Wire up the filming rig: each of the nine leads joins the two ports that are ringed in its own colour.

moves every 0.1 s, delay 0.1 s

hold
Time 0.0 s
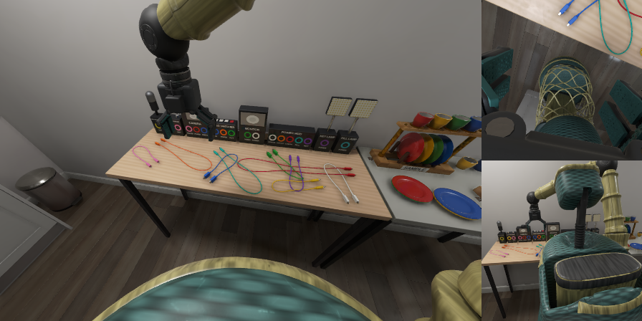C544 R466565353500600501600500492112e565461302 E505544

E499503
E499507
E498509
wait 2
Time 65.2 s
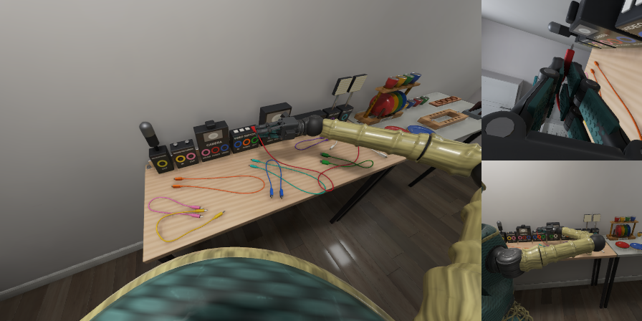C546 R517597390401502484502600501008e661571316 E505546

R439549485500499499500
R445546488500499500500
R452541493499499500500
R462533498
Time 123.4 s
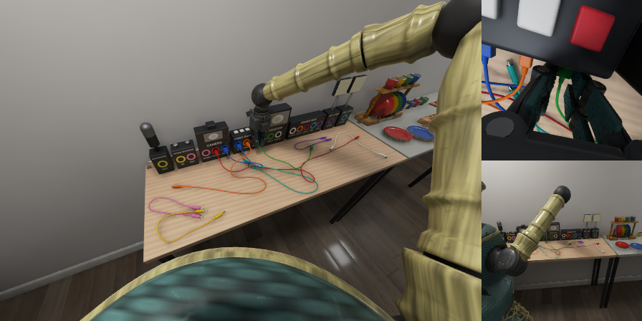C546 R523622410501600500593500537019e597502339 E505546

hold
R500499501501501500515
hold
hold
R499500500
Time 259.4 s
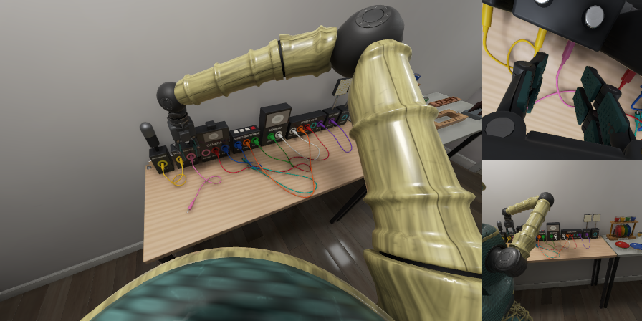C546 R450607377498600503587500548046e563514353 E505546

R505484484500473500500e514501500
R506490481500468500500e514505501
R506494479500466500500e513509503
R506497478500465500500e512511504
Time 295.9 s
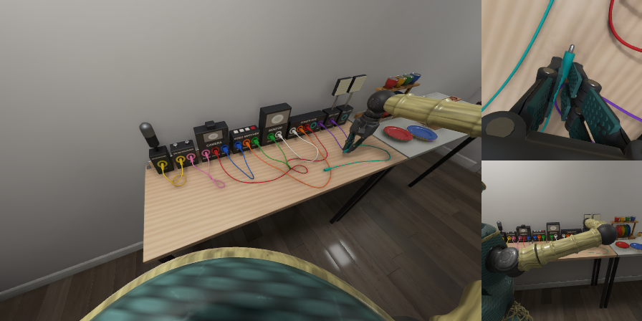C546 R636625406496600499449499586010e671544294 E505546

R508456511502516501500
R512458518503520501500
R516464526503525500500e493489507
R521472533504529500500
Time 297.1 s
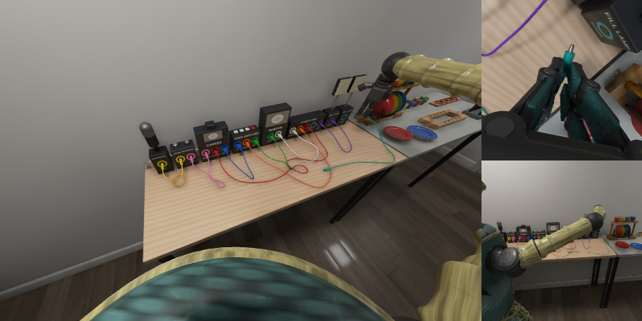C546 R662604449510598516567482572009e653536318 E505546

R504530518503525496500
R500530514502520496500
R498526511501515497500
R496520509501511498500
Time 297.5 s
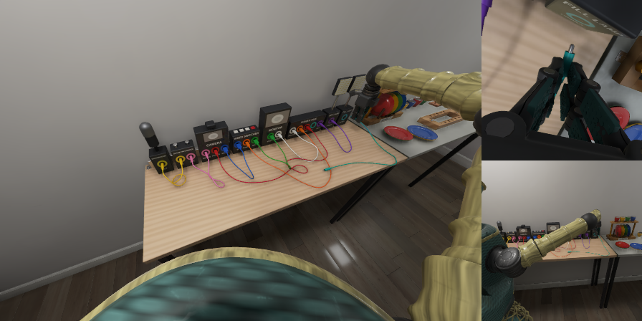C546 R664616456520597514586476545009e644540329 E505546

R495513508501506498500
R496507506501503499500
R497503505
R497501504
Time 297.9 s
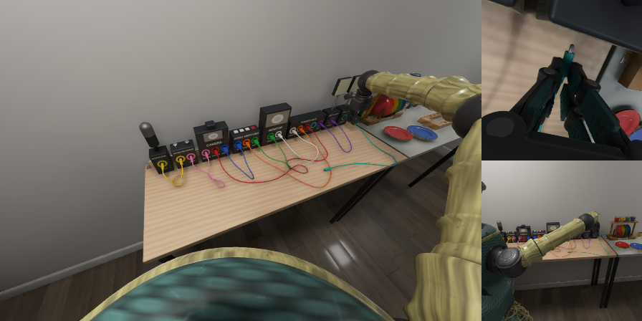C546 R663621460523596514589474536009e640543334 E505546

hold
hold
hold
R500499500
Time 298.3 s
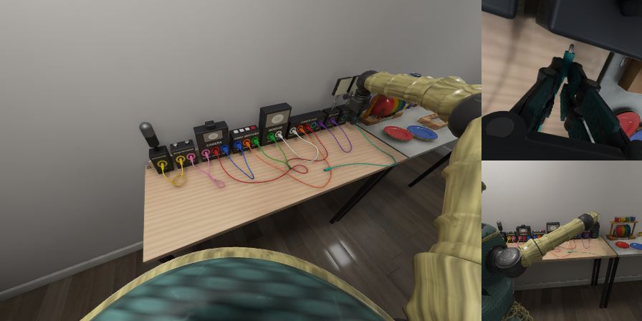C546 R662622461523596514589474537009e638544335 E505546

hold
hold
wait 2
R499498500
R499498501
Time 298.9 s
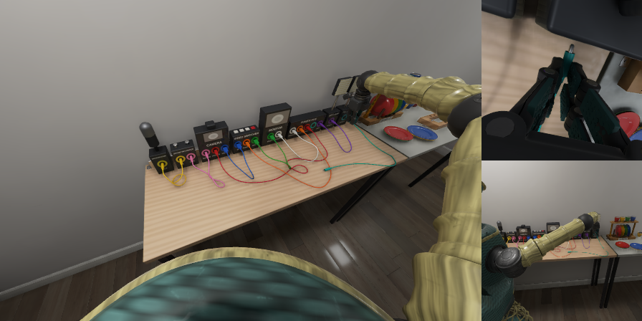C546 R662622461523596514589474537009e638544335 E505546

R499498502
R499499503
R498499504
R497499505
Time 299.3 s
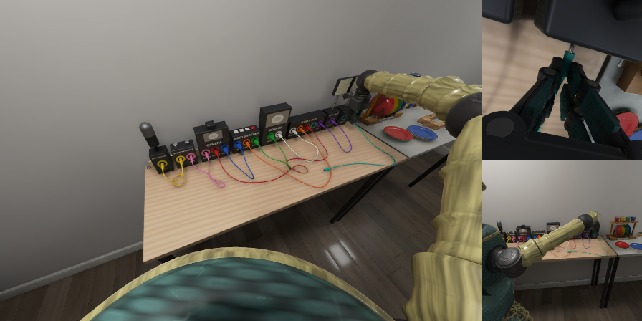C546 R662621462523596514589474537009e637544336 E505546

R496499505
R496500506
R496500507
R496499508
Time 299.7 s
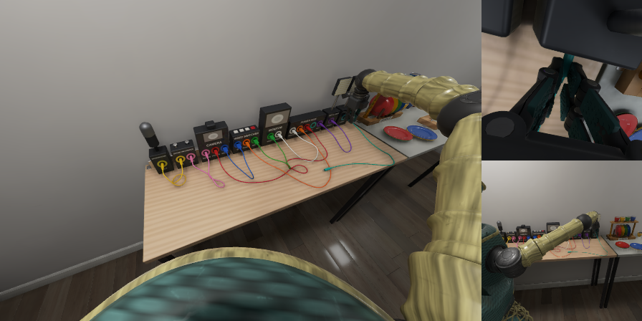C545 R661621464523596513589474537009e635546338 E505546

R496500508
R496500508
R496500508
R498502505
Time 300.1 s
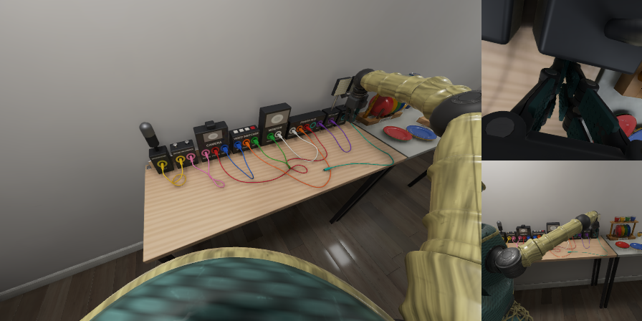C545 R660621465523596513589474537000e633546340 E505546

hold
hold
R501501499
hold
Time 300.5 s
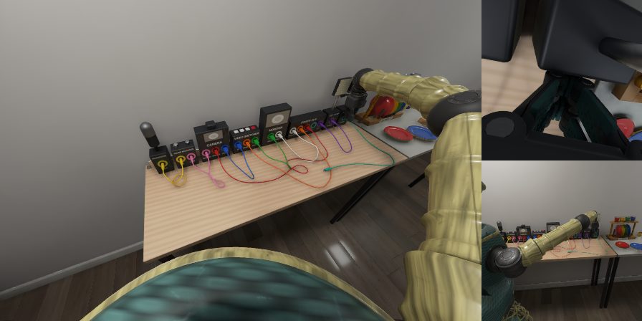C546 R660621466523596514589474537000e632547341 E505546

hold
R500500500
hold
hold
hold
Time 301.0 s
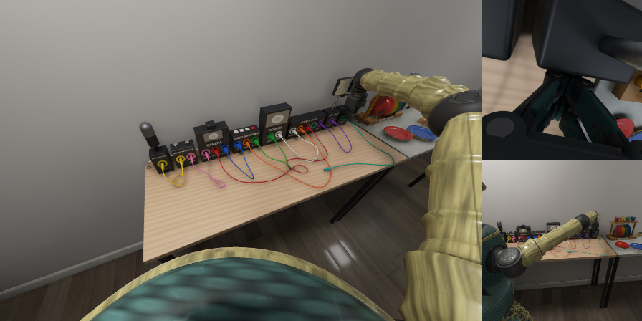C546 R660621466523596514589474537000e633547340 E505546

hold
R500499500500500500500
R499497499
R499492498500499500500
R498486497500497500500
R495478494500495501500
R492473489499492502519
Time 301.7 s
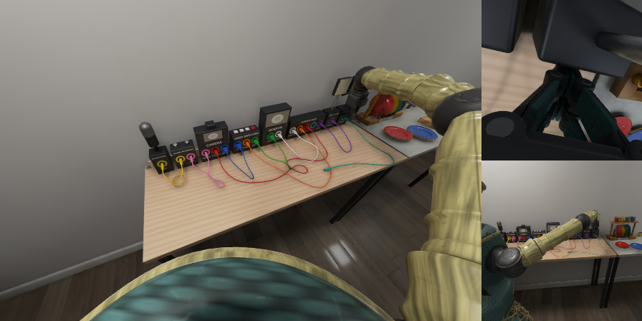C546 R660618466522596514588474539000e633544339 E505546

R489467481498487502500
R485465473498483503536e526476468
R480467464498480504500e532477460
R476471457497476504523e534480456
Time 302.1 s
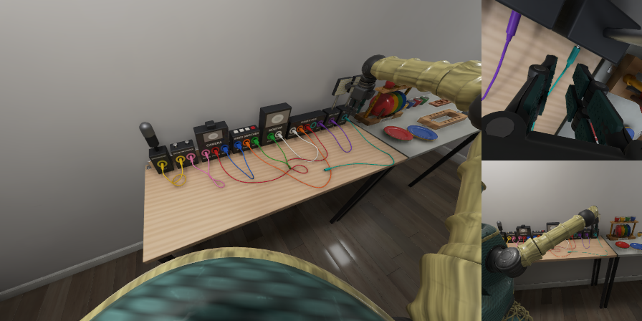C546 R655605458517597516581477555033e641535329 E505546

R472479451497473503500e534486455
R469487448496472503500e532493456
R467495445495471503500e530499458
R467502445495471503500e528505461
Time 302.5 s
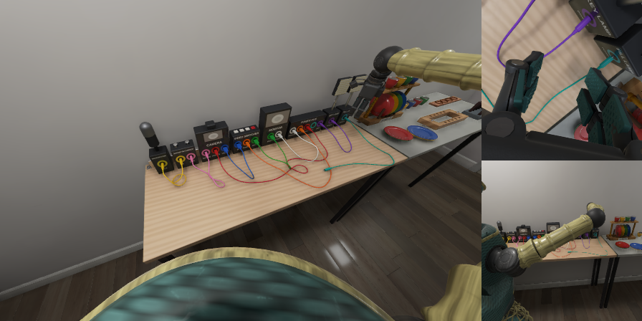C546 R644596438506598517555483582056e656528309 E505546

R466512444495470503500e525510465
R466520446494471502500e521512471
R465530446494472501500e518515476
R465535448495473501500e515515480
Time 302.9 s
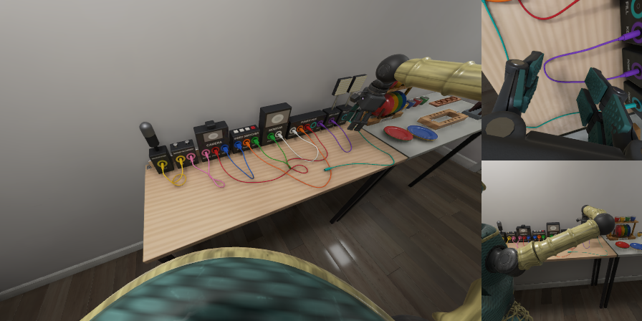C546 R629600414498599511515490598056e667531294 E505546

R467540452495475501500e512517486
R471540457495478500500e509516491
R476537464496483500500
R480531471497487500500
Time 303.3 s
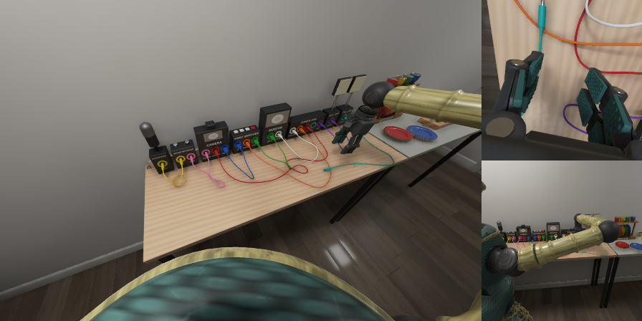C546 R615617393496600503477496597056e673538286 E505546

R486522479497491500500
R490515486498495500500
R494508493499498500500
R497504497
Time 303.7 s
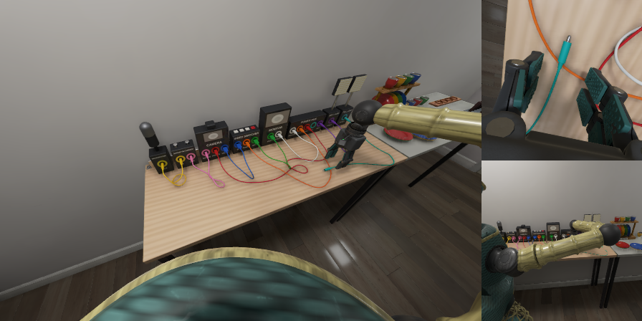C546 R609627383496600499464500593056e674540285 E505546

hold
hold
hold
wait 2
R499500501
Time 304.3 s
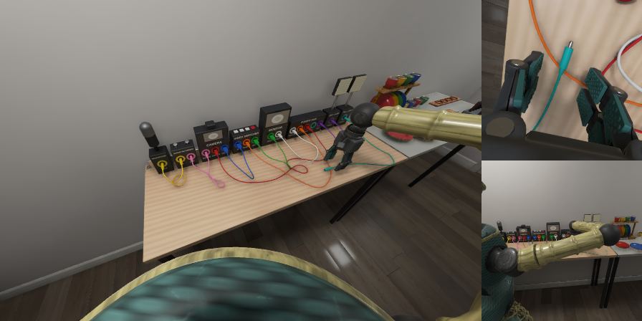C546 R608628382496600498463500593056e674540286 E505546

hold
hold
hold
R497499499500500500466
R495499498
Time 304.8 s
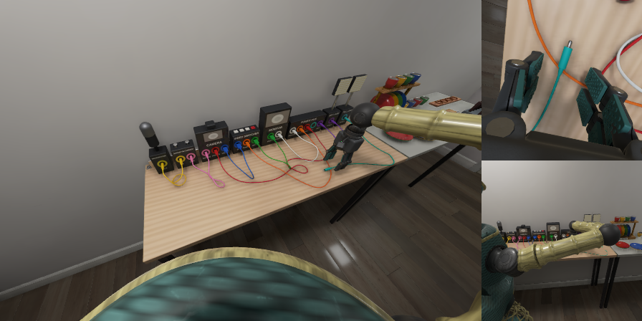C546 R608628383496600498463500593056e674540286 E505546

R491499496500500499500
R487500495
R484500494501501499500e498499504
R484499494501502498500e498499504
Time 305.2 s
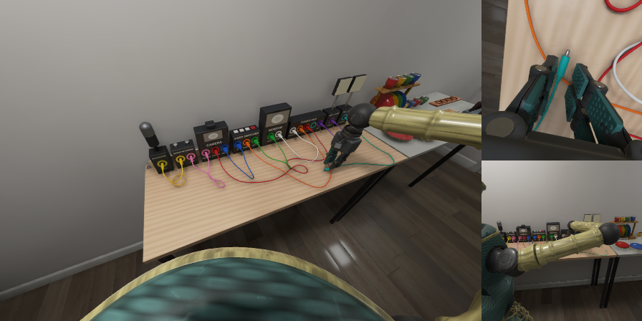C546 R605628381497600498463500593022e673539287 E505546

R485499494
R487500495500501499500
R491502496
R495504498
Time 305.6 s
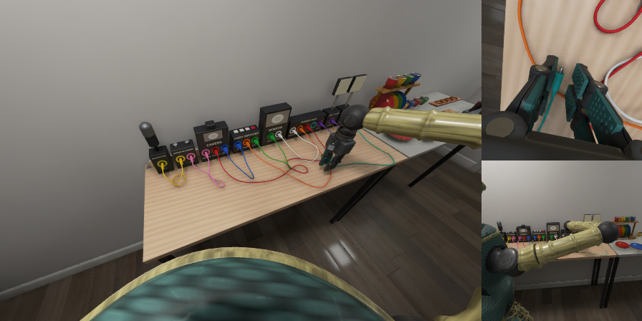C546 R598628379499600499465500594022e672538289 E505546

R498508500500500500500
R499510500
R500511500
R500510500
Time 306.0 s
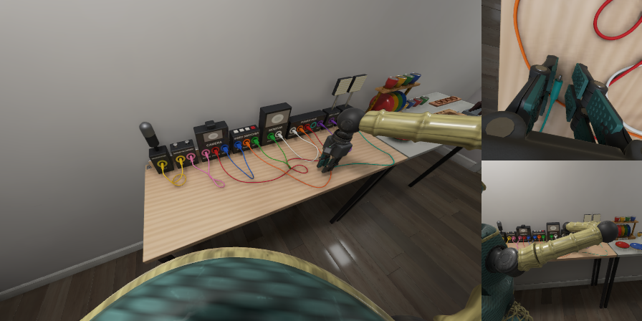C546 R597632378499600499465500594022e671538290 E505546

R501508500
R503505501
R507503503
R511501504
